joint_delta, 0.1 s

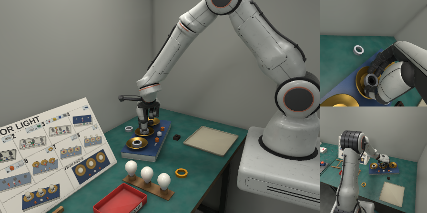R joints 3 35 109 -79 37 108, 656 -130 63, 2 0 -100, 50 -87 1, 33, tips 21 38 177, 34 91 178, 9 93 177, -14 61 80, -31 59 72. Torso joints 576. Base. Camera 151 775 594, 39 -84 -37, -91 -41 -1

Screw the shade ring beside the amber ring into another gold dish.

R469561386622713490485t502519495i499493498m500493498r500500500l501500500 B500500500
